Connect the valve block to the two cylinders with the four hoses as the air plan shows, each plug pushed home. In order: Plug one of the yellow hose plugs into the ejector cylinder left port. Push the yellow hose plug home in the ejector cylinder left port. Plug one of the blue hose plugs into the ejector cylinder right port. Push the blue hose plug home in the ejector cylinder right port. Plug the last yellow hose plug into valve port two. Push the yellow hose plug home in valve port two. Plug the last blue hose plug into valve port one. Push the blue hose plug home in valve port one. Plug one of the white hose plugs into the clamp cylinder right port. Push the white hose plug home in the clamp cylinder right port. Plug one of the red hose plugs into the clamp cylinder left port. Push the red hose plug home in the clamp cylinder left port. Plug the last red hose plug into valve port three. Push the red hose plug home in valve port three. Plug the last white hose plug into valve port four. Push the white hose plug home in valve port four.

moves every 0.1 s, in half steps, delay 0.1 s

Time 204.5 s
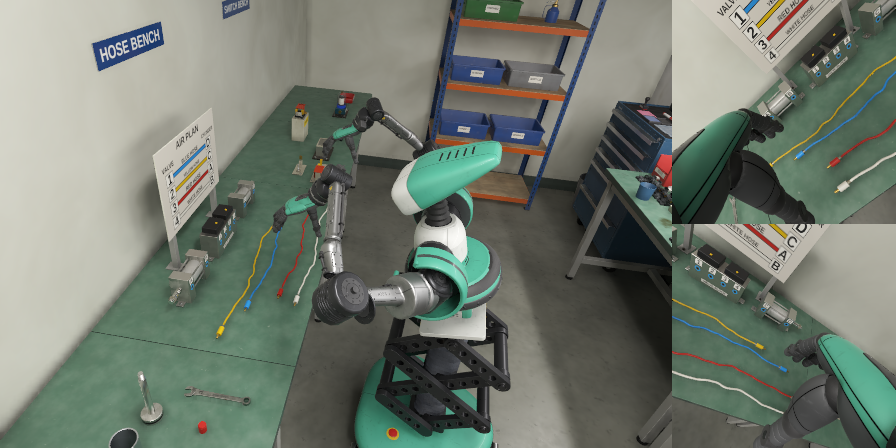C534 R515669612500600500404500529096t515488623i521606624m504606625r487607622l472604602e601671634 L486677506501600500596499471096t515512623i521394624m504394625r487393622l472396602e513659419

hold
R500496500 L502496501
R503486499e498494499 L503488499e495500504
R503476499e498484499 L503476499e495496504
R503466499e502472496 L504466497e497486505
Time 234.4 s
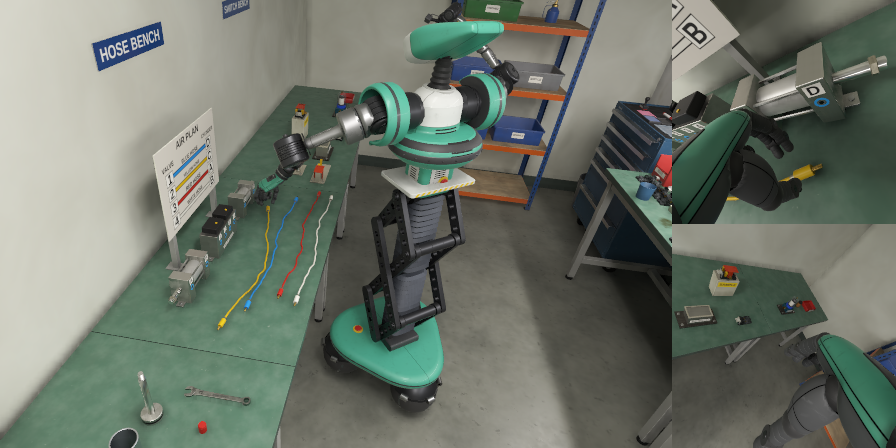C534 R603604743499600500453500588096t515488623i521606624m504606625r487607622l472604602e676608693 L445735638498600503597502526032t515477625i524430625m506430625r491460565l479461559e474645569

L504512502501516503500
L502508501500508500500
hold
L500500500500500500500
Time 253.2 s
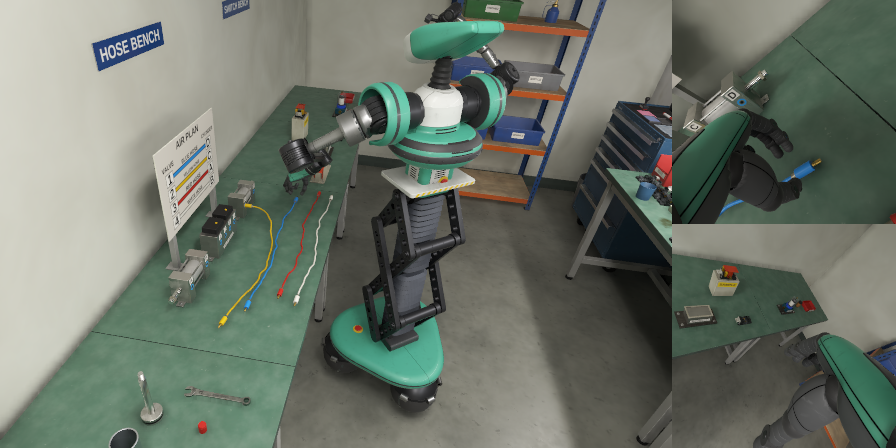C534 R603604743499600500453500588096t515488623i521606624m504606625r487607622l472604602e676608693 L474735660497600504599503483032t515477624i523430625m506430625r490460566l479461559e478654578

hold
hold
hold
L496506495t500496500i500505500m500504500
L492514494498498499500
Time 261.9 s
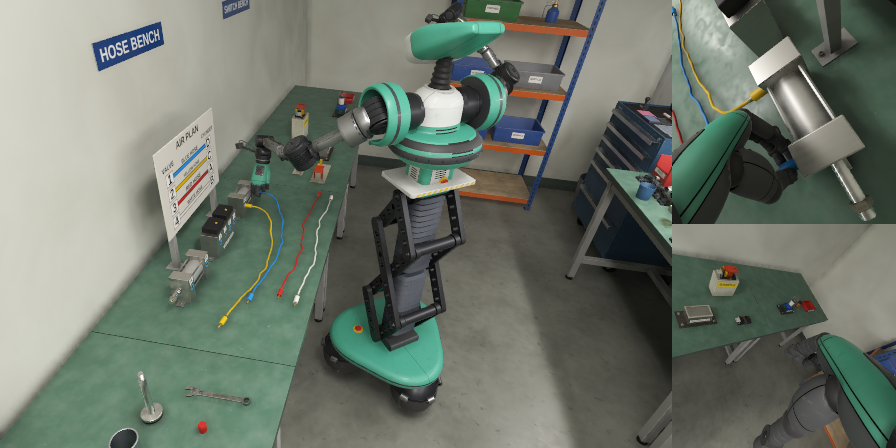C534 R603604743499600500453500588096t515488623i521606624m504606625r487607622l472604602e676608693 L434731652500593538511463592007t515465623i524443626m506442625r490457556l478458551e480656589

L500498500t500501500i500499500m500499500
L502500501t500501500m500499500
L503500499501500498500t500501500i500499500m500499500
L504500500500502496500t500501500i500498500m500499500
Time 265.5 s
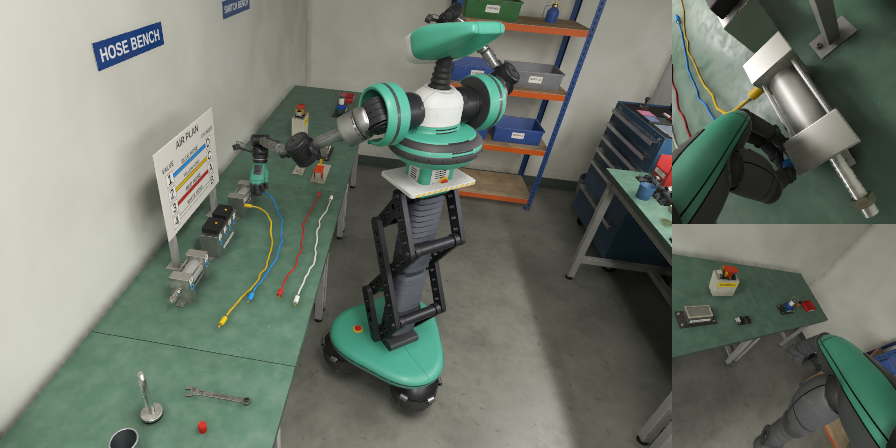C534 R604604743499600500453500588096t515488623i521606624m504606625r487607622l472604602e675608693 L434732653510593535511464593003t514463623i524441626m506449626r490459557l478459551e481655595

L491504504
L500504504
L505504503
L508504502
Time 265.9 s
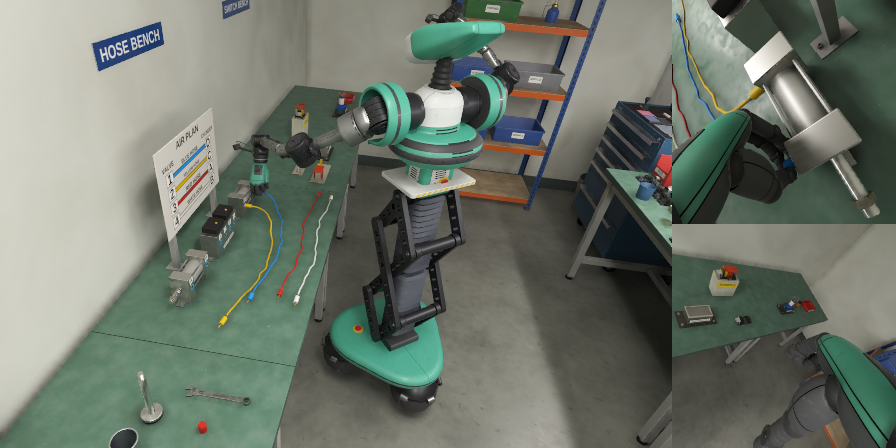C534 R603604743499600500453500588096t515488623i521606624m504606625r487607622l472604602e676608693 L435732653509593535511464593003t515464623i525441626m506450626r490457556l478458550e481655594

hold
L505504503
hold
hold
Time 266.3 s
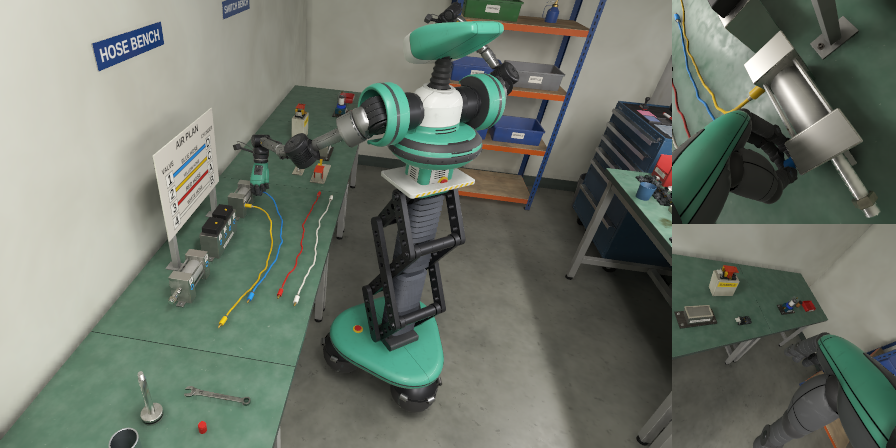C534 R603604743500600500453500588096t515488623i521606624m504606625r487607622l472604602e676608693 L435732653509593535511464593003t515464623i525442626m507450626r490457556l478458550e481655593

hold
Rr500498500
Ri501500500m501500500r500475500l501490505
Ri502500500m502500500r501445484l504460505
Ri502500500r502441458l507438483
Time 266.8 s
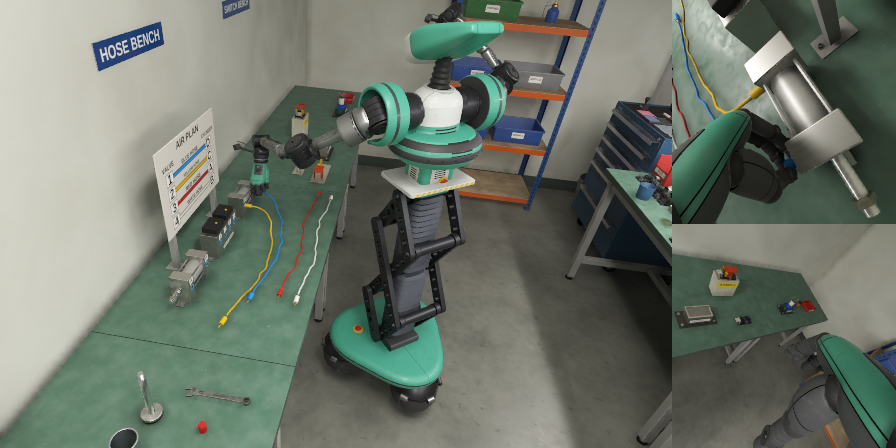C534 R603604743499600500453500588096t515488623i522605624m505606625r487590622l472598606e676608693 L435732653509593535511464593003t515464623i525442626m507450626r490457556l478458550e481655593

Rr502463446l506449456
Rr501488463l503477456
Rr501499485l500498474
Rr500501497l500500494
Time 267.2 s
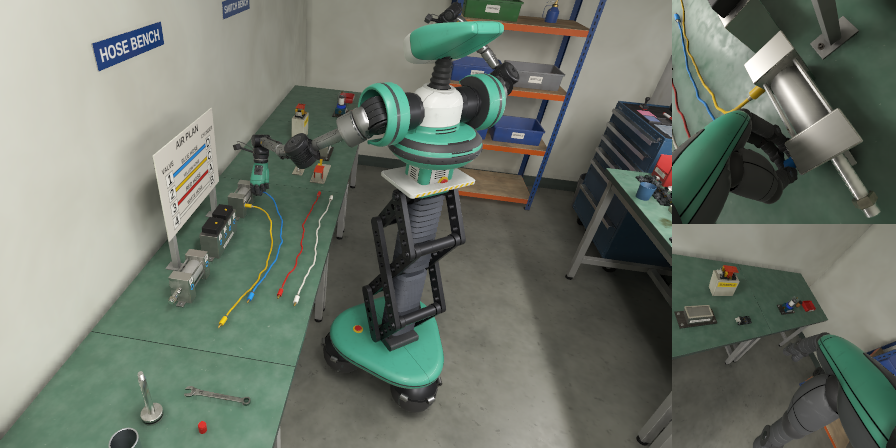C534 R603604743499600500453500588096t515488623i523606624m506606625r490540568l479538565e676608693 L435732653509593535511464593003t515464623i525442626m507450626r490457556l478458550e481655593

Rr500500498l501500498 L500500500500500500500
Rr500500499l501500498
hold
hold
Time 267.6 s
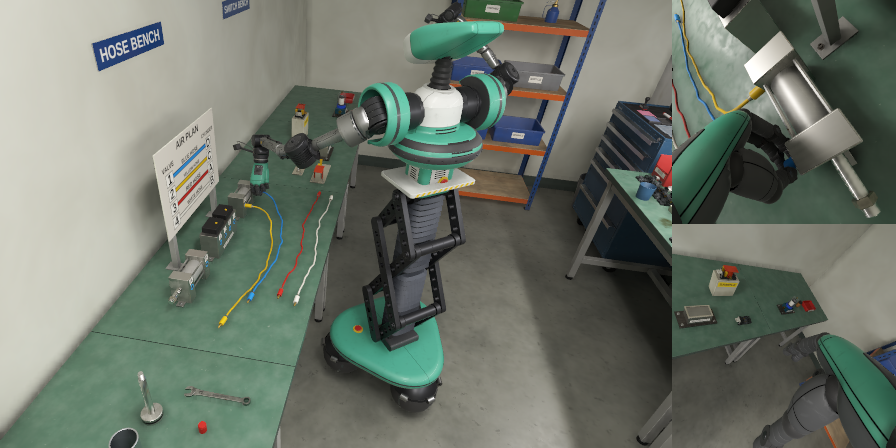C534 R603604743499600500453500588096t515488623i523606624m506606625r490540566l479539561e676608693 L435732653509593535511464593003t515464623i525442626m507450626r490457556l478458550e481655593

Rt500502501i500495501m500498500 Lt509447461i492532483
Rt500507501i500489501m500492500 Lt507456473i494525488m497521484r500501502l500501501
Rt500511501i501486501m500488500 Lt502482493i498506496m499500495r500503504l501502505
Rt500513501i501488500m500488500 Lt500509501i499491499m501483499r500502508l500501506
Rt500512500i500489500m500488500 Lt500514501i499488499m500482499r500501505l501502507
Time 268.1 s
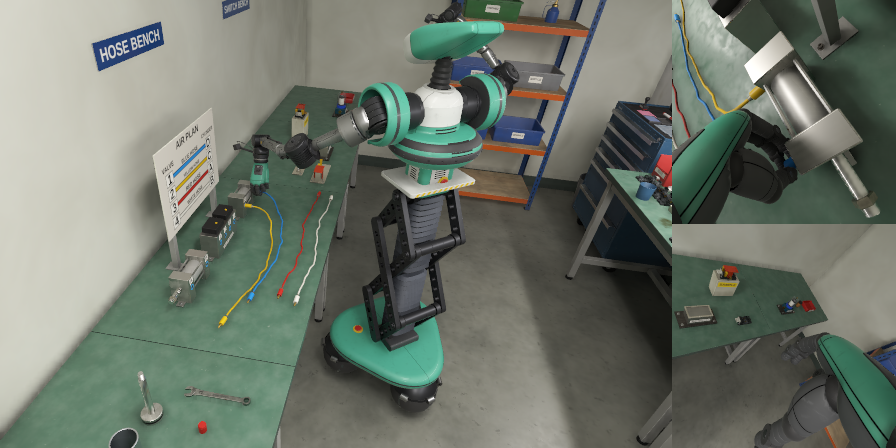C534 R603604743499600500453500588087t515495624i523594626m506599625r490540566l479539560e676608693 L435732653509593535511464593005t515464623i525441626m506447626r490458558l478459552e481655593

Rt500512500i500489500m500488500 Lt500517502i499489500m500484500r500500503
Rt500512500i500488500m501488500 Lt500510501i500494500m499493500r500500502
Rt500512500i500488500m501488500 Lt500502500i500499500m500499500r500500502l500500501
Rt500511500i500495500m500488500 Li500501500m500502500r500500502
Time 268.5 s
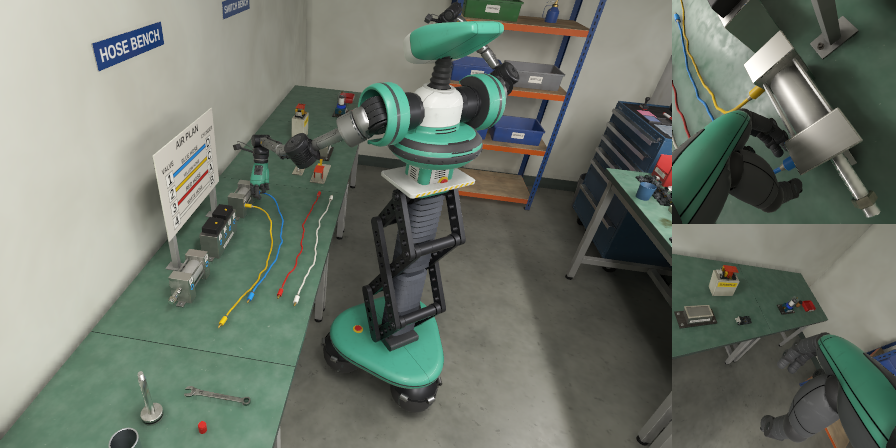C534 R603604743499600500453500588057t515510624i524580626m506583625r490540566l479539560e676608693 L435732653509593535511464593036t515479625i524428625m506427625r490460564l479461559e481655593

Rt500509500i500494500m500495500 Lt500498500
Rt500502500m500495500 Lr500500501
Rt500503500m500497500
Rt500508499i499495499m500495499r500500499l500500499
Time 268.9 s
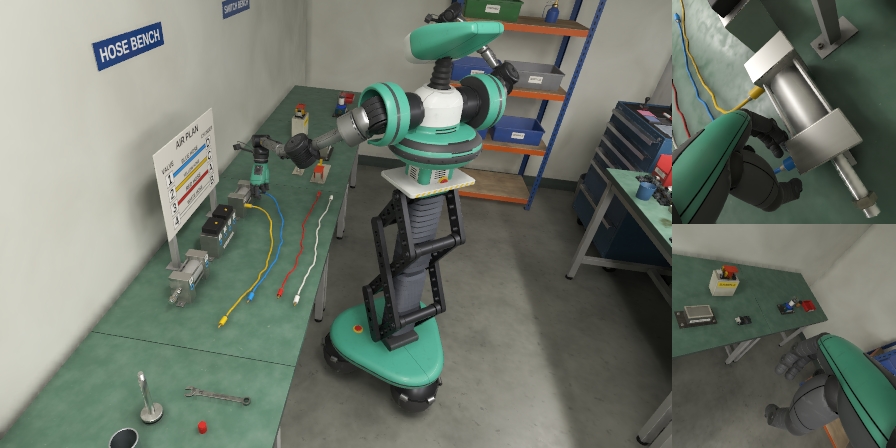C534 R603604743499600500453500588036t515521625i524571626m506573625r490540566l479539560e676608693 L435732653509593535511464593033t515477624i524429625m506429625r490460566l478461559e481655593

Rt500501500i500500499m500499500r501500500
Rt499500500i500501500r500500501 L500498500
Rt500498500r500500501 L502490496
Rl500500501 L504478493501500498500
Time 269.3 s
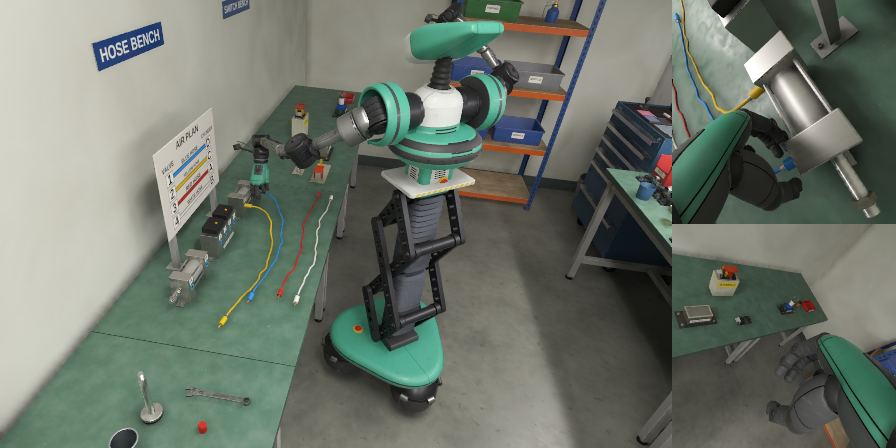C534 R603604743499600500453500588031t515524624i524569625m506570625r491540566l479539559e676608693 L435732653509593535511464593032t515477624i524429625m506429625r490460566l478461559e481655593

L512466486
L525456482500502500500
L544452480495512504500
L559452481490524506500
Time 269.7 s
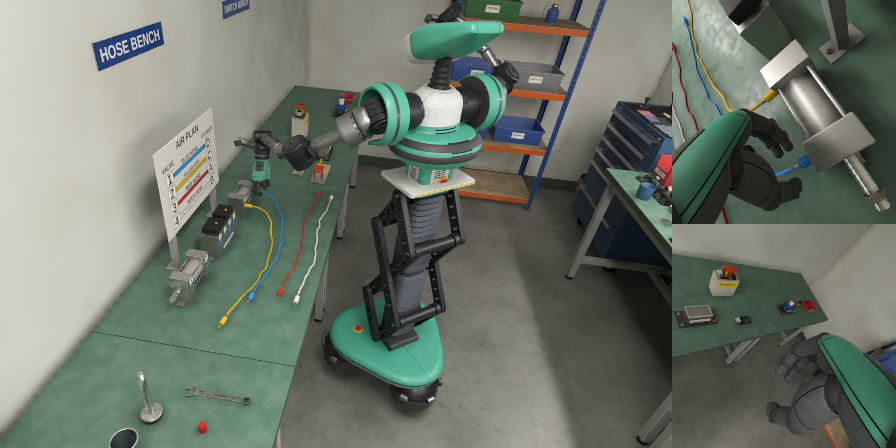C534 R603604743499600500453500588032t515523624i524570625m506570625r490540567l479539560e676608693 L438725650509593536511464592032t515477624i524429625m506429625r490460566l478461559e479654586

L567462483487532507500
L565472486489536508500
L562478489489536508500
L559480490486536509500
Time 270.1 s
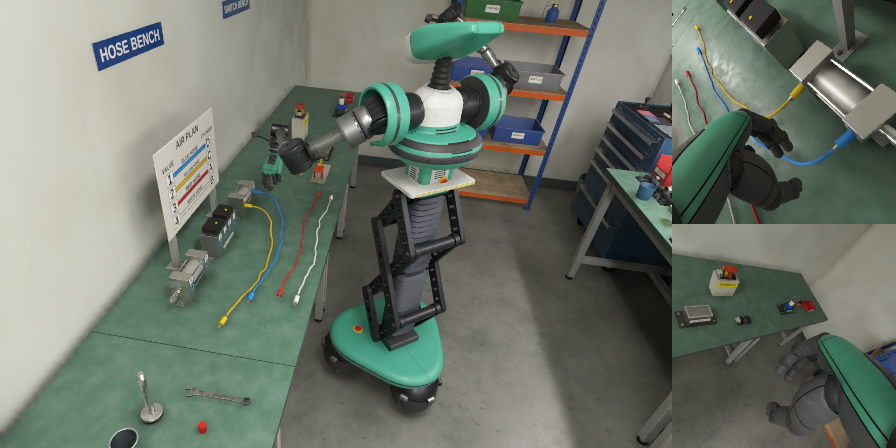C534 R603604743499600500453500588032t515523624i524570625m506570625r490540567l479539560e676608693 L451717646510596527533471590032t515477624i524429625m506429625r490460566l478461559e477652576

L559480490486536509500
L559480490489536508500
L557482489489536508500
L558482487488536510500
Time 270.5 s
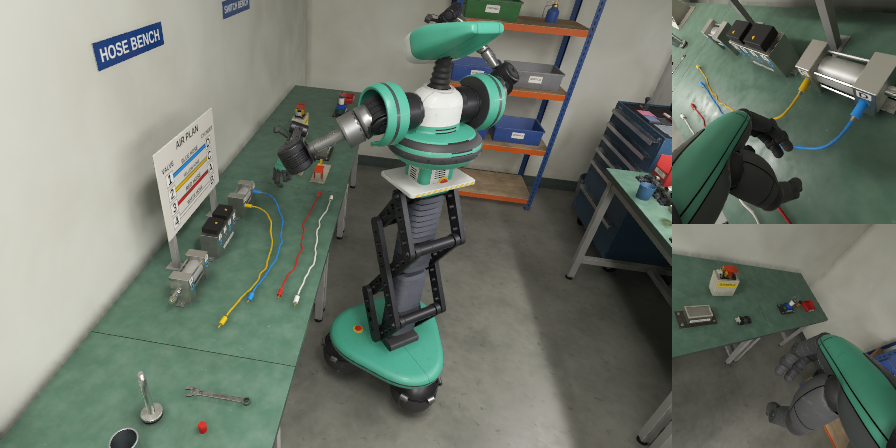C534 R603604743500600500453500588032t515523624i524570625m506570625r490540567l479539560e676608693 L463713643509598516557482580032t515477624i524429625m506429625r490460566l478461559e477651572

L561482486488536510500e496492495
L562480485488534510500e494490499
L563478483489532508500e486474509
L564476481490530506500e477454518
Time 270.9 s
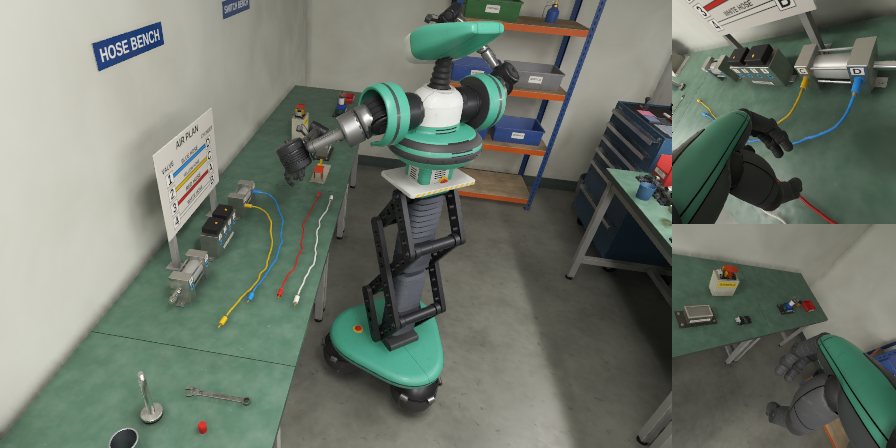C534 R603604743500600500453500588032t515523624i524570625m506570625r490540567l479539560e676608693 L476709640504600506577493563032t515477624i524429625m506429625r490460566l478461559e476649571

L556478479494518504500e476446521
L545482483497506501500e482456522
L526488489e490474515
L509496496498500499500
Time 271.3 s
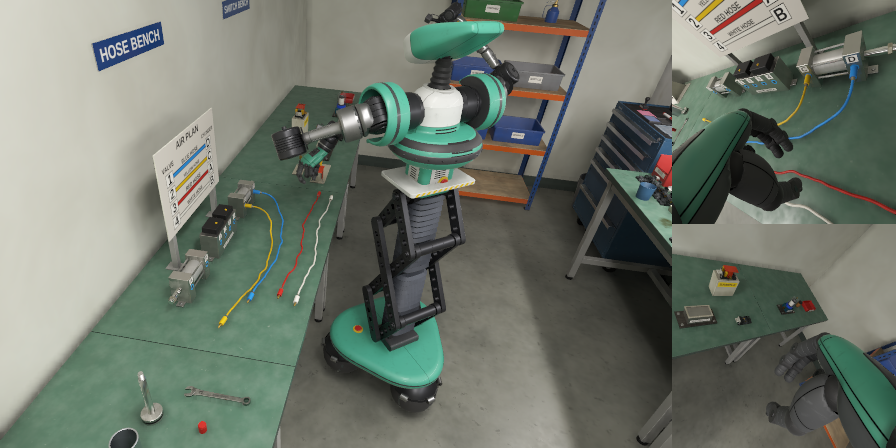C534 R603604743499600500453500588032t515523624i524570625m506570625r490540567l479539560e676608693 L488704636500600501586499551032t515477624i524429625m506429625r490460566l478461559e472640575

hold
hold
hold
B499502506
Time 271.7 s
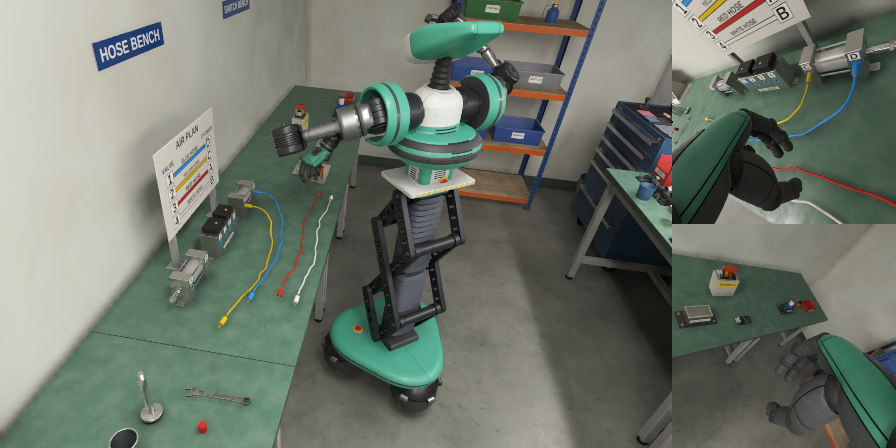C534 R603604743499600500453500588032t515523624i524570625m506570625r490540567l479539560e676608693 L489704635501600500586499551032t515477624i524429625m506429625r490460566l478461559e471639576

B496506518
B492510532
B488514545
B485518556
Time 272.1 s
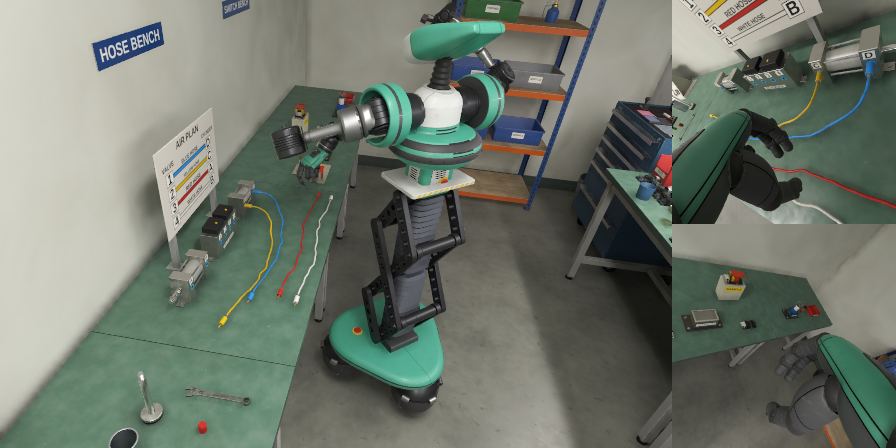C534 R595605742499600499449500586032t515523624i524570625m506570625r490540567l479539560e670608694 L487703628500600500583500555032t515477624i524429625m506429625r490460566l478461559e471639567

B483521565
B482522571
B481523574
B481523575
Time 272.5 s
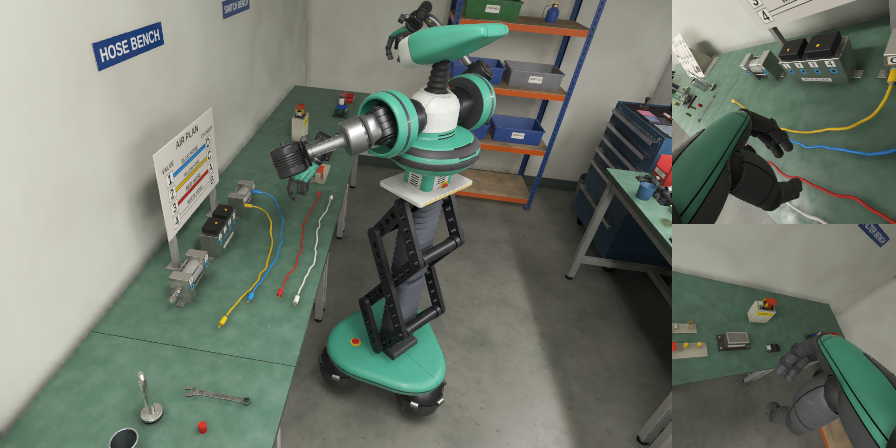C534 R565604729500600500434500575032t515523624i524570625m506570625r490540567l479539560e647608697 L479704597501600500572499570032t515477624i524429625m506429625r490460566l478461559e476639535

B481523574
B482521570
B484519562
B487516552
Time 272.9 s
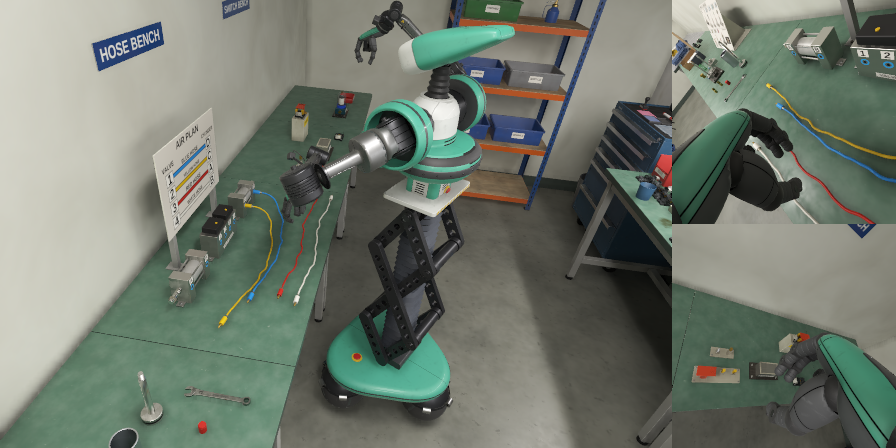C534 R533604708500600500419500559032t515523624i524570625m506570625r490540567l479539560e621608695 L479704561501600501555499584032t515477624i524429625m506429625r490460566l478461559e489639500

B490513540
B493509528
B497505514
B499503508
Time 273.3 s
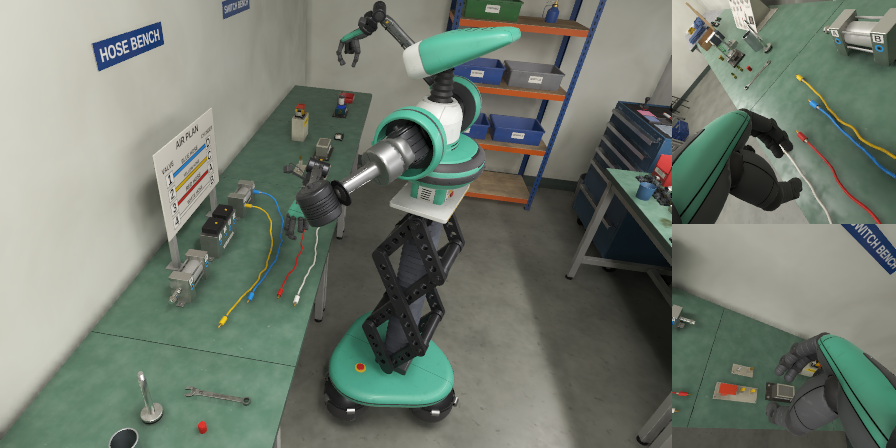C534 R518604693500600500412500548032t515523624i524570625m506570625r490540567l479539560e606608692 L482704540500600501544499590032t515477624i524429625m506429625r490460566l478461559e500639481

B500506514
B499512529
B499518543
B498522554
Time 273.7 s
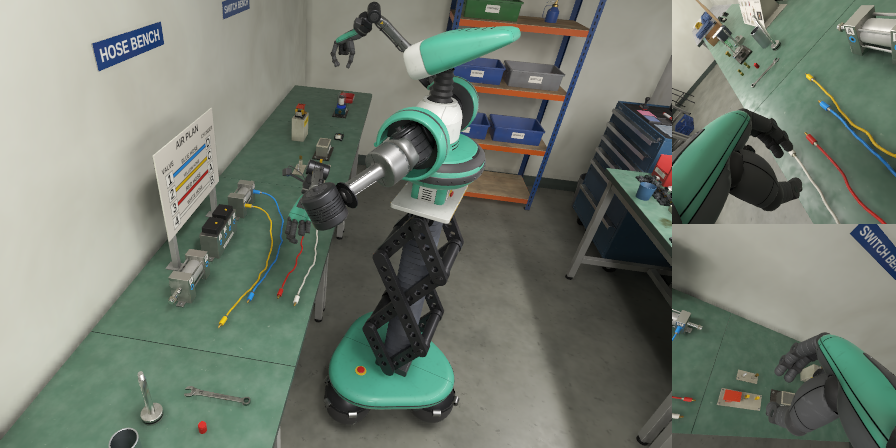C534 R511605689499600499410500544032t515523624i524570625m506570625r490540567l479539560e599608690 L483703534500600500539500592032t515477624i524429625m506429625r490460566l478461559e503639474

B497526563
B497529570
B497530574
B496530576
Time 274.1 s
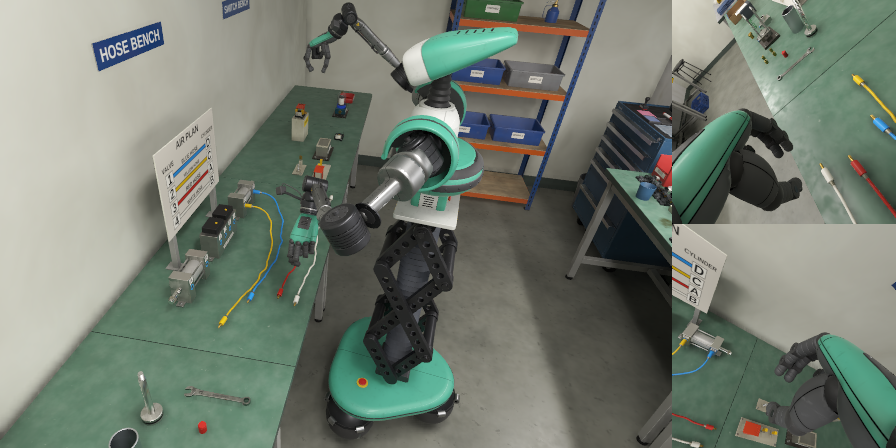C534 R486605662500600499404500527032t515523624i524570625m506570625r490540567l479539560e573608680 L487704505500600501522499598032t515477624i524429625m506429625r490460566l478461559e518639451

B496529574
B497528570
B498525562
B498521553
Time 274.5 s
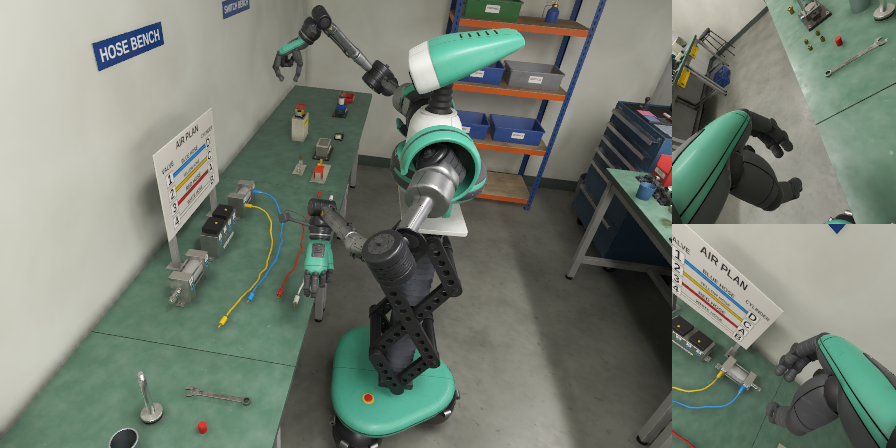C534 R464604626500600500400500505032t515523624i524570625m506570625r490540567l479539560e544608663 L499704473500600501500499600032t515477624i524429625m506429625r490460566l478461559e541639427

B498516541
B499511528
B500506514
B501503508
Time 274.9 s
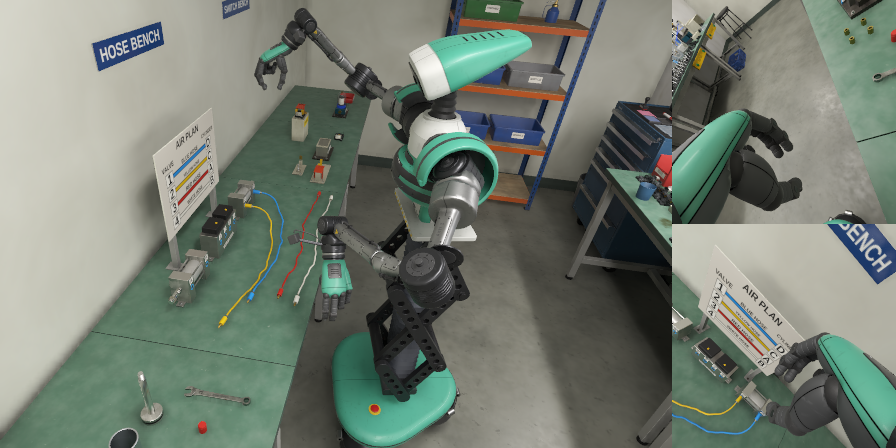C534 R455604602500600500400500492032t515523624i524570625m506570625r490540567l479539560e530608650 L509704455500600501487499599032t515477624i524429625m506429625r490460566l478461559e556639416

B503505514
B506509528
B508514542
B510519553
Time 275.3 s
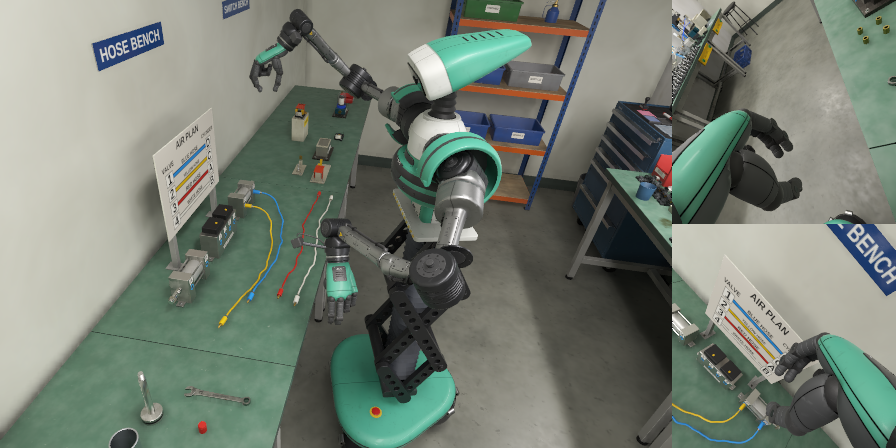C534 R451605596500600499401500487032t515523624i524570625m506570625r490540567l479539560e523608645 L512703451500600500482500598032t515477624i524429625m506429625r490460566l478461559e561639412

B512523562
B513525570
B513525574
B514526576
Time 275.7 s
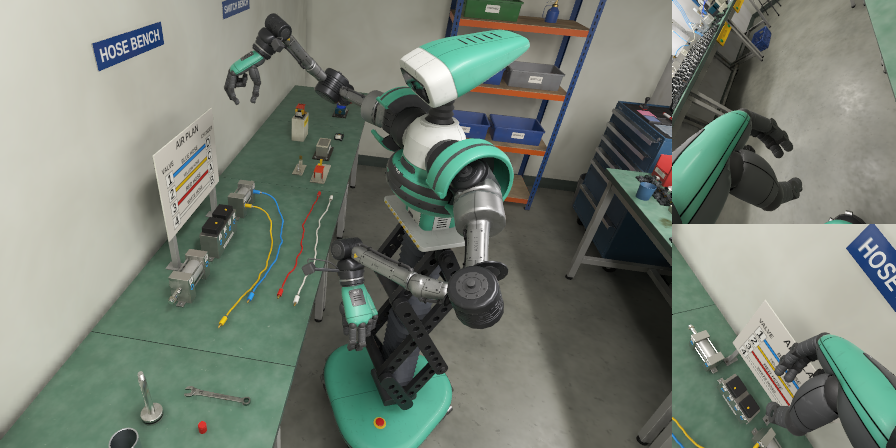C534 R438605560500600499405500470032t515523624i524570625m506570625r490540567l479539560e501608623 L524704429500600501465499594032t515477624i524429625m506429625r490460566l478461559e580639401

B514525575
B513524571
B511522564
B510520556
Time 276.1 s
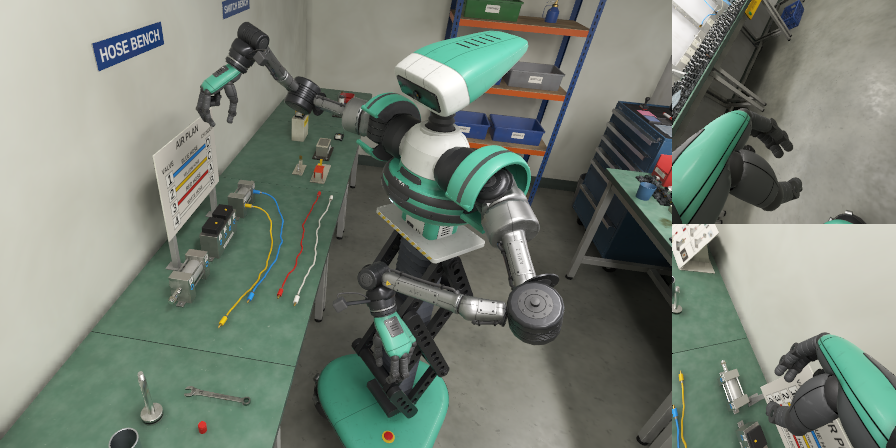C534 R432605517500600500414500449032t515523624i524570625m506570625r490540567l479539560e479608592 L545704408500600501445499584032t515477624i524429625m506429625r490460566l478461559e605639393

B509516545
B507511533
B504506519
hold
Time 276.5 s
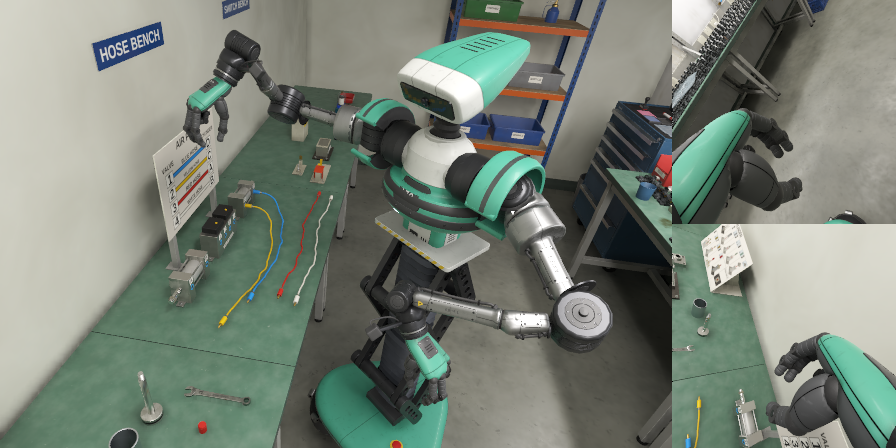C534 R433604489500600500422500438032t515523624i524570625m506570625r490540567l479539560e469608570 L560704397499600501434499575032t515477624i524429625m506429625r490460566l478461559e622639390

hold
hold
hold
L501500498
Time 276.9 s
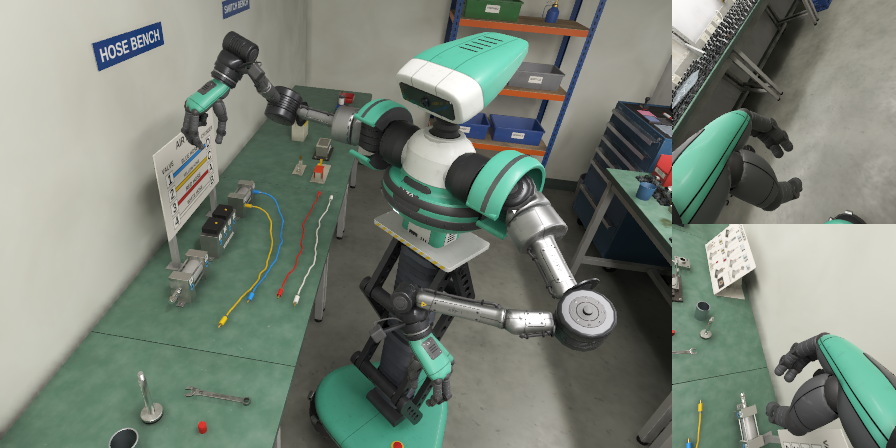C534 R433604488500600499422500437032t515523624i524570625m506570625r490540567l479539560e468608568 L561703397500600501433499575032t515477624i524429625m506429625r490460566l478461559e623639390

hold
hold
hold
hold
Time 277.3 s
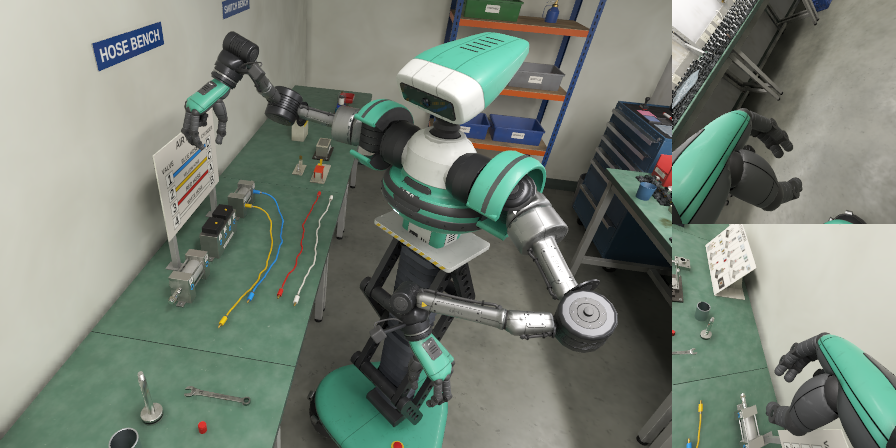C534 R433604487500600500422500437032t515523624i524570625m506570625r490540567l479539560e468608568 L561704396500600501433499575032t515477624i524429625m506429625r490460566l478461559e623639390

hold
R501500498498500499500
R501502494497502496500
R503506490495504493500
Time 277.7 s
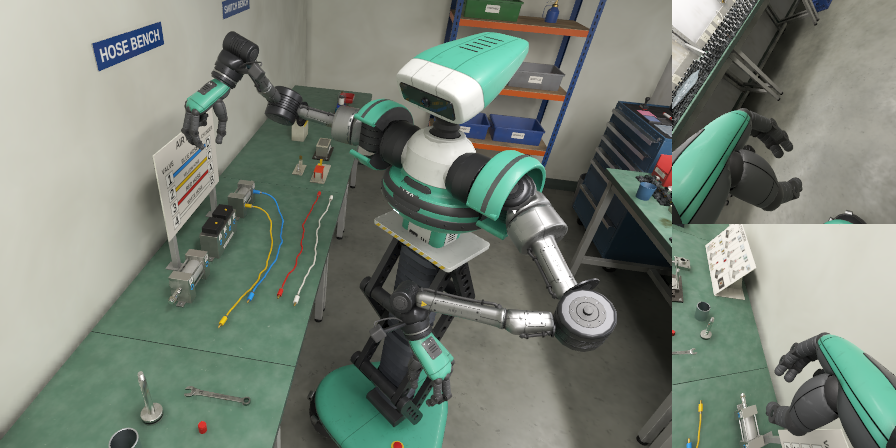C534 R433604487501600499422500437032t515523624i524570625m506570625r490540567l479539560e468609568 L561703397500600501433499575032t515477624i524429625m506429625r490460566l478461559e623639390

R506510485491506491500
R507512481489508487500
R509512478488512485500
R508514475485514481500e500504500
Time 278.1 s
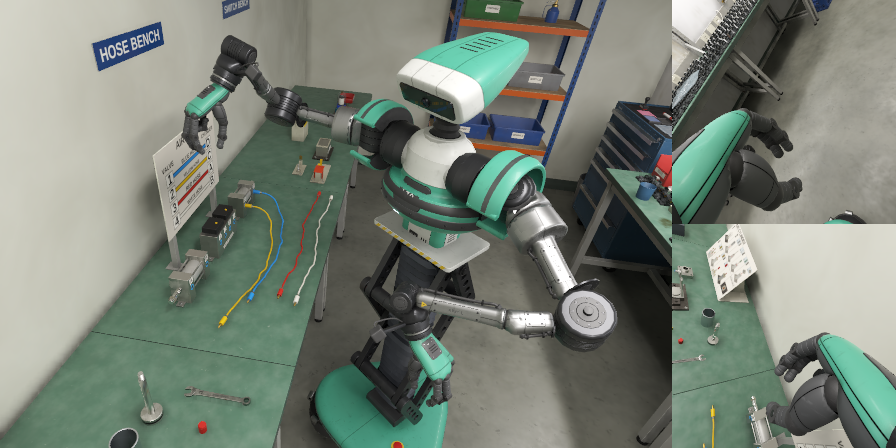C534 R434606484507600493420502440032t515523624i524570625m506570625r490540567l479539560e468610568 L561703397500600501433499575032t515477624i524429625m506429625r490460566l478461559e623639390

R511516470482514477500e501504503
R511520465482518475500e502502501
R512522463479520471500
R515520463477522466500
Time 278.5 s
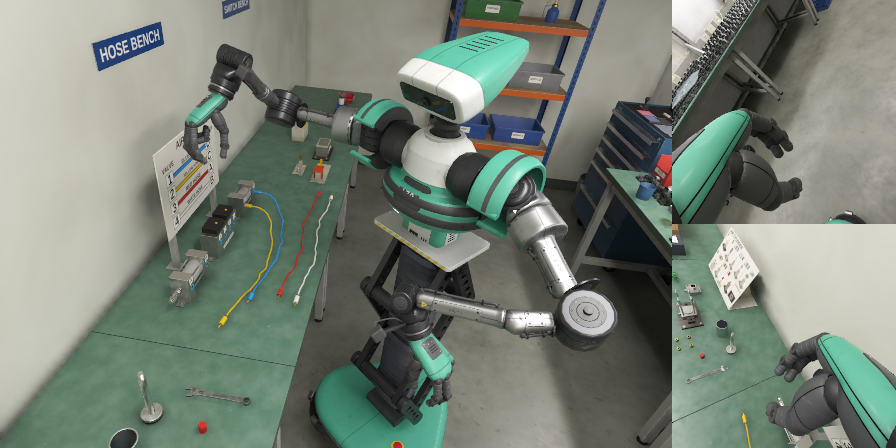C534 R437610477522596480414509449032t515523624i524570625m506570625r490540567l479539560e468610567 L561703397500600501433499575032t515477624i524429625m506429625r490460566l478461559e623639390

R517520459477526461500
R517522457477528457500e498508499
R517524455477532452500
R516522456477534448500
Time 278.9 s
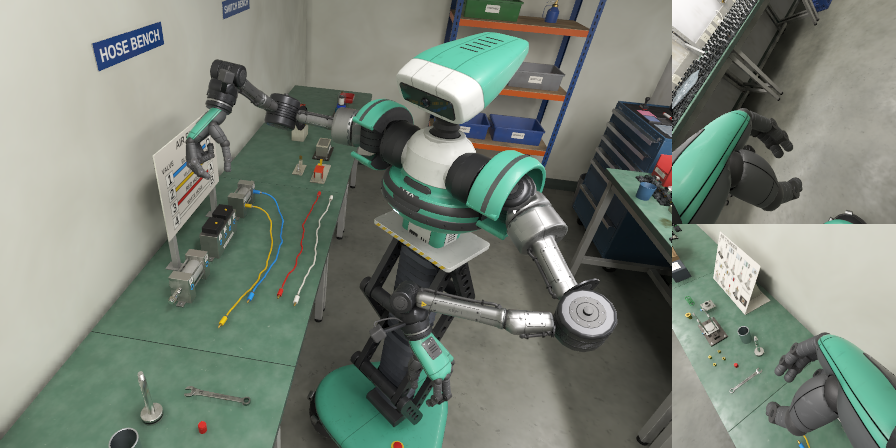C534 R442614468541581459411527463032t515523624i524570625m506570625r490540567l479539560e468613567 L561703397500600501433499575032t515477624i524429625m506429625r490460566l478461559e623639390

R516520456477536443500
R513522457479540440500e500512500
R511522456482544434500e500508500
R508522459483546428500e499512497
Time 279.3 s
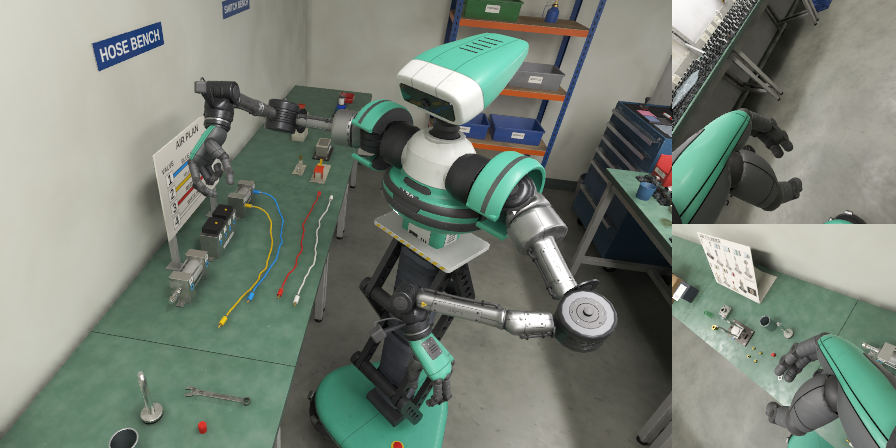C534 R445618457555552435421558480032t515523624i524570625m506570625r490540567l479539560e467616566 L561703397500600501433499575032t515477624i524429625m506429625r490460566l478461559e623639390

R504526462486546423500e501520498
R500528464488548419500e501520498
R495528466490550414500e502516501
R493538470495552410500e501520498
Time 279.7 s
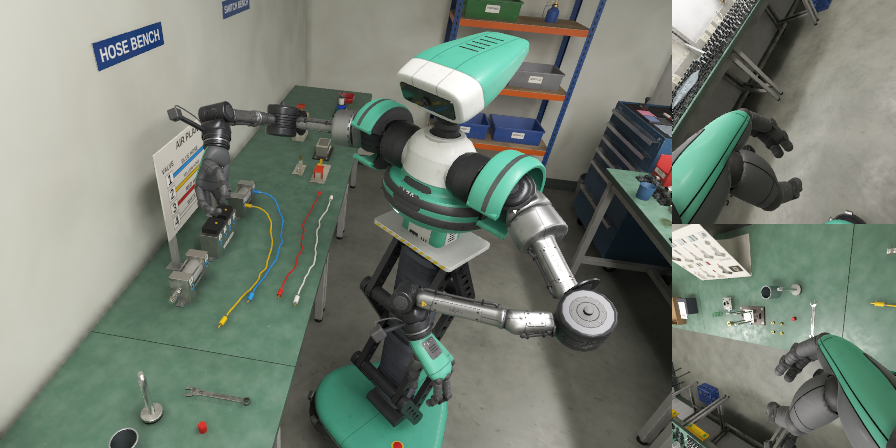C534 R446621447547514413459591493032t515523624i524570625m506570625r490540567l479539560e467619566 L561703396500600501433499575032t515477624i524429625m506429625r490460566l478461559e623638390

R490538472497552406500e501518498
R488542476498552402500
R486548479500552399500
R485552481502552395500
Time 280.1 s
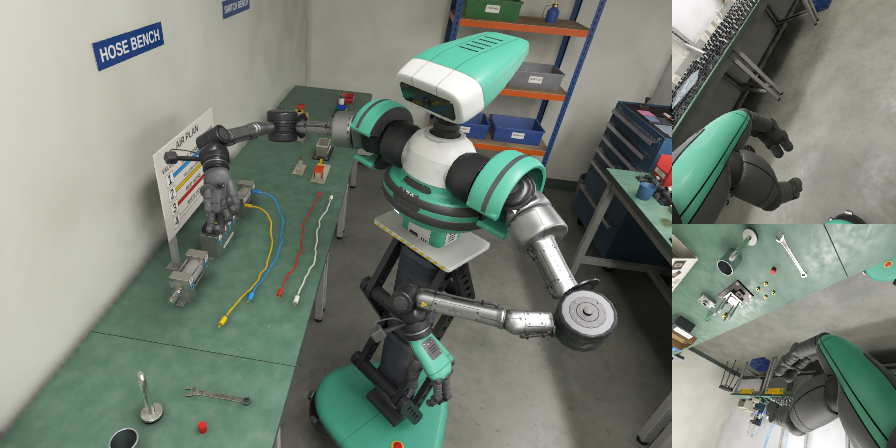C534 R443629441511491401526596494032t515523624i524570625m506570625r490540567l479539560e467623565 L561704397500600501433499575032t515477624i524429625m506429625r490460566l478461559e623639390

R485556486504552392500
R487560486505552390500
R488564489504552387500
R489566490502552386500
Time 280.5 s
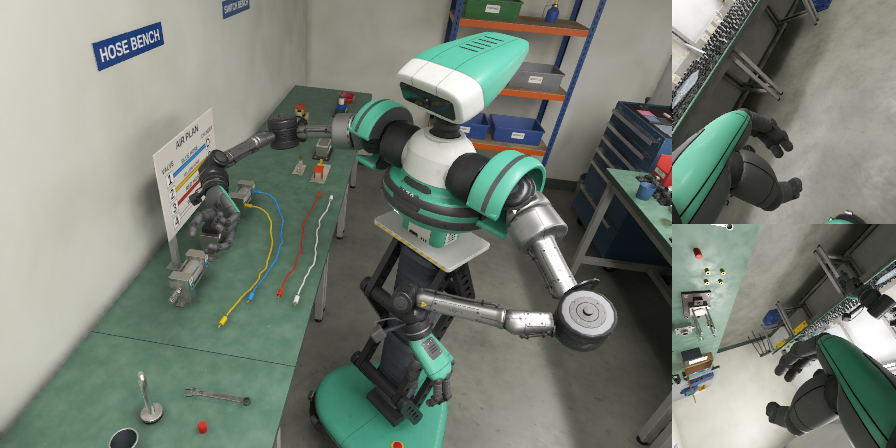C534 R438642437468503405582551474032t515523624i524570625m506570625r490540567l479539560e468628565 L561703397500600501433499575032t515477624i524429625m506429625r490460566l478461559e623639390

R493568492501552384500
R495568493500552383500
R495572493498552382500
R496572495497554384500
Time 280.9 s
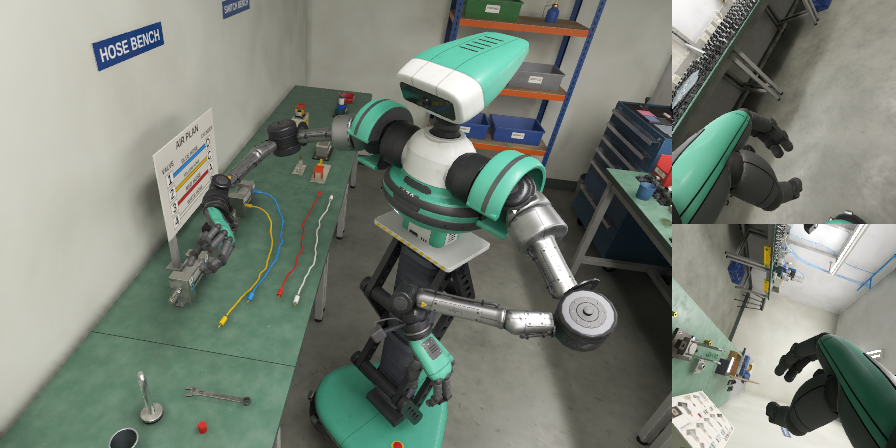C534 R436658436454542422578477442032t515523624i524570625m506570625r490540567l479539560e469632564 L561703397500600501433499575032t515477624i524429625m506429625r490460566l478461559e623639390

R496572498494554385500
R497574501492556388500
R494578504491560390500
R491580509491566392500e511532497
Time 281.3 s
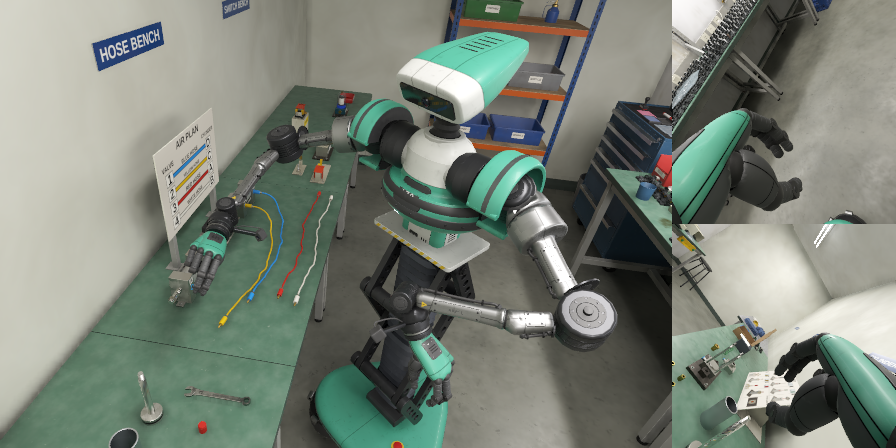C534 R435675436477572435507435425032t515523624i524570625m506570625r490540567l479539560e470637563 L561703397500600501433499575032t515477624i524429625m506429625r490460566l478461559e623639390

R487586516489572395500e511530497
R483586525489578407500e510528494
R478582534494578425500e510526494
R480572539502572445500
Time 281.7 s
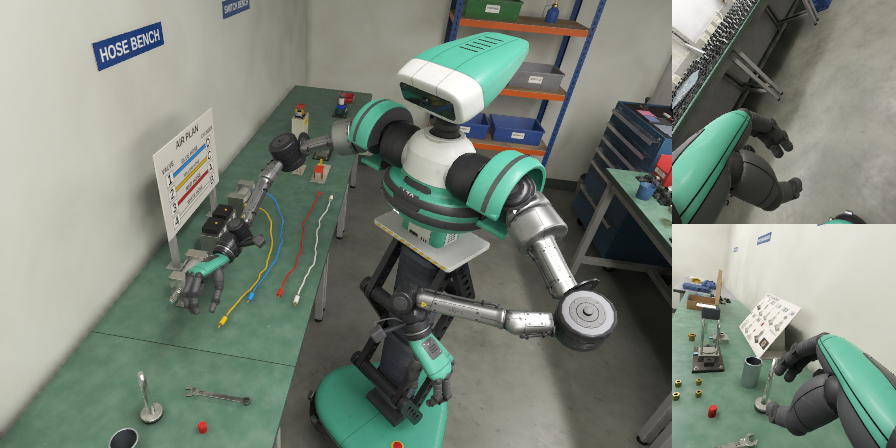C534 R433693439502576435426457448032t515523624i524570625m506570625r490540567l479539560e472644561 L561704397500600501433499575032t515477624i524429625m506429625r490460566l478461559e623639390

R483560543510562463500
R485546546516552477500
R489536548523544487500
R493526548527536491500e505514494
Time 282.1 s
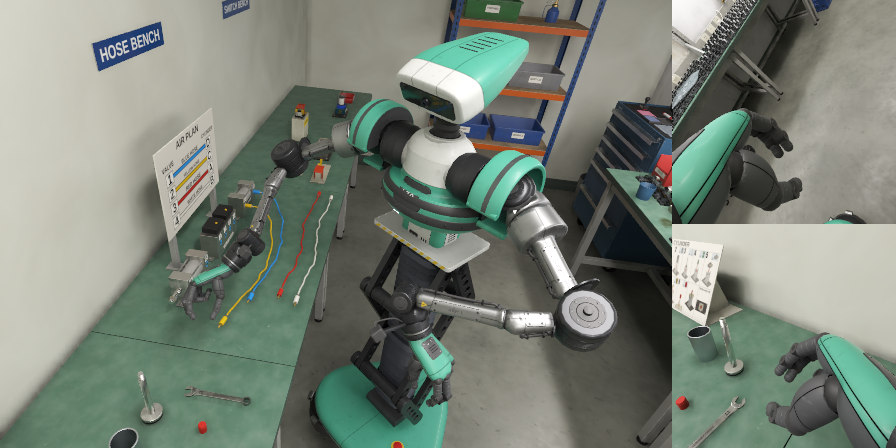C534 R429707448497579439401487489032t515523624i524570625m506570625r490540567l479539560e474648560 L561703397500600501433499575032t515477624i524429625m506429625r490460566l478461559e623639390

R498518548530530495500e507516495
R502514548530526495500e505512494
R506510546530520495500e504510493
R509506543530516495500e504508493
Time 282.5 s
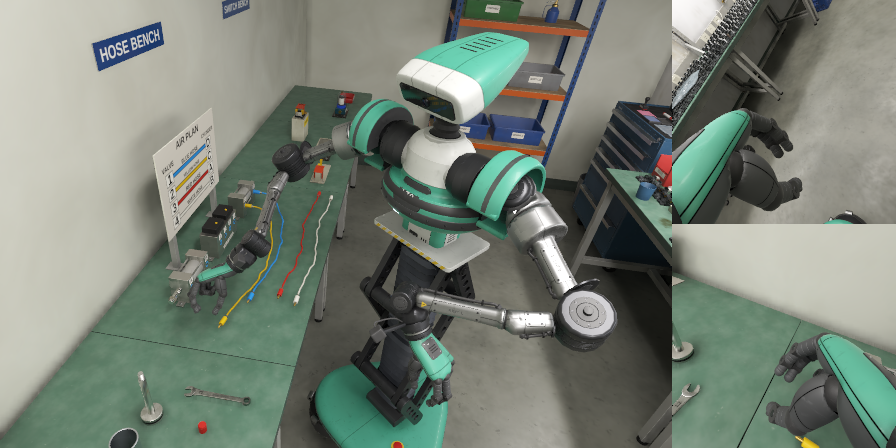C534 R428713460489590458401493511032t515523624i524570625m506570625r490540567l479539560e475651559 L561703397500600501433499575032t515477624i524429625m506429625r490460566l478461559e623639390

R512504542528516494500e504508493
R511502539525514495500e503508495
R515504537523510494500e503508495
R516500531522510493500e503506495
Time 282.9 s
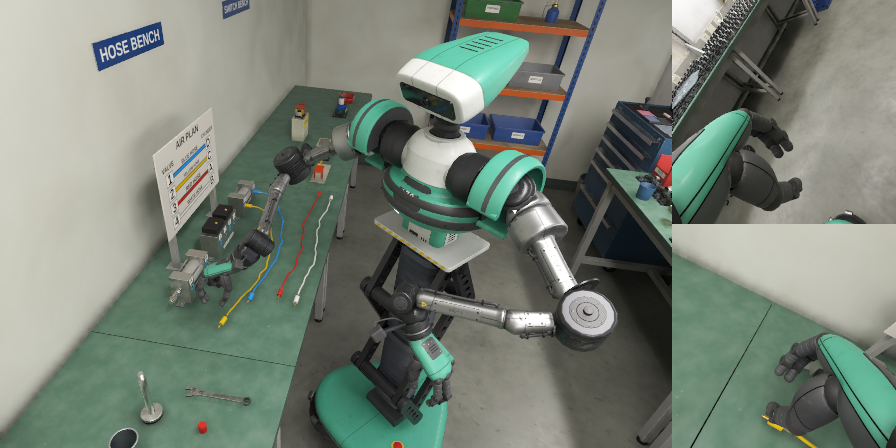C534 R431715470489597478403494522032t515523624i524570625m506570625r490540567l479539560e476652558 L561704397500600501433499575032t515477624i524429625m506429625r490460566l478461559e623639390

R515498528519508494500e503504495
R512500524514506494500e502504496
R510500521512506495500e501504498
R510500516511506497500e502504496
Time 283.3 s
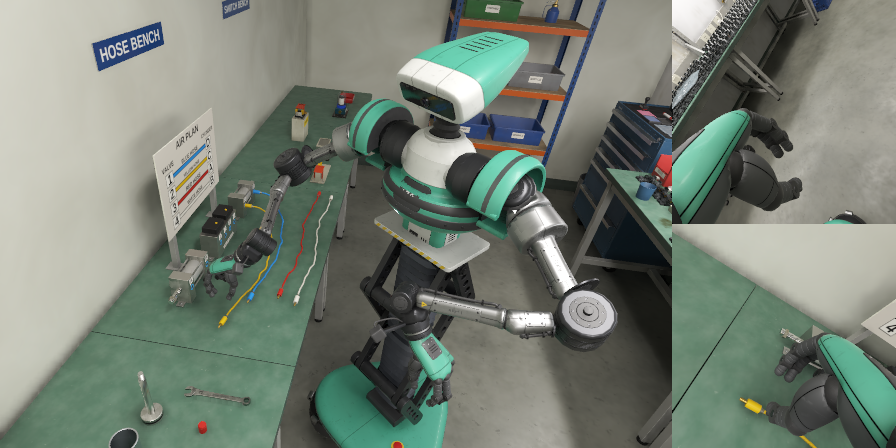C534 R434715477493599491404496527032t515523624i524570625m506570625r490540567l479539560e476653558 L561703397500600501433499575032t515477624i524429625m506429625r490460566l478461559e623639390

R508500511509504496500
R504498506
hold
hold
